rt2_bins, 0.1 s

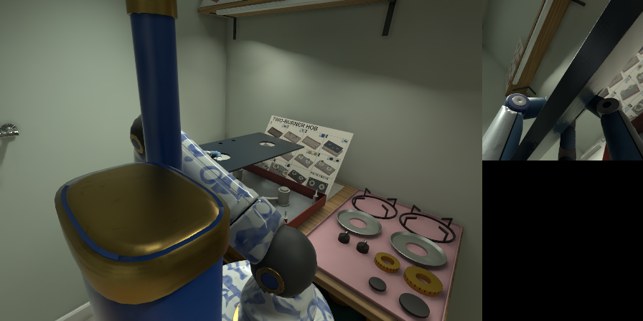R 266 431 234, 82 1 57, 57 1 -82, 4, tips 0 2 136, 5 13 146, -5 13 145. Base. Camera -224 -164 527, 67 64 -38, 70 -71 4

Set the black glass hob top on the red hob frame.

0 128 128 128 128 128 128 217 128 128 128 128 128 128 128 128 128 128 119 128
